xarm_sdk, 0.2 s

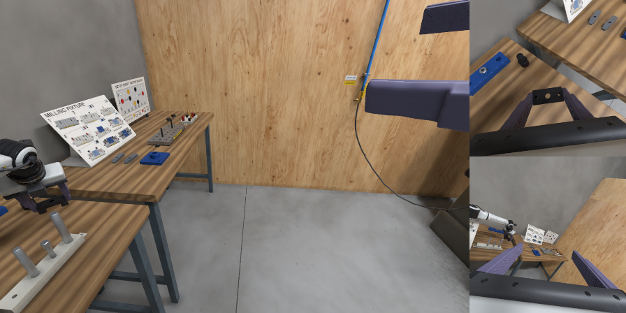R 371 -129 1395, 67 74 -7, 69 -59 42, 128. L 614 646 960, 34 36 -87, 72 -69 0, 74. Base. Head 5 28. Camera 161 9 1398, 88 8 -47, 9 -100 0
right.set_servo_cartesian([371.1, -128.9, 1395.5, 99.8, -64.9, 128.9])
right.set_gripper_position(850)
left.set_servo_cartesian([613.7, 646.4, 959.7, -179.7, -30.1, 46.0])
left.set_gripper_position(490)
base.move(0.0, 0.0, 0.0)
head.move(5.3, 28.1)

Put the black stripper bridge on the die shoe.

right.set_servo_cartesian([370.6, -129.3, 1395.4, 99.7, -64.9, 128.9])
left.set_servo_cartesian([605.2, 640.6, 1014.7, -179.7, -30.1, 46.1])
left.set_gripper_position(422)
base.move(-0.2, 0.0, 0.0)
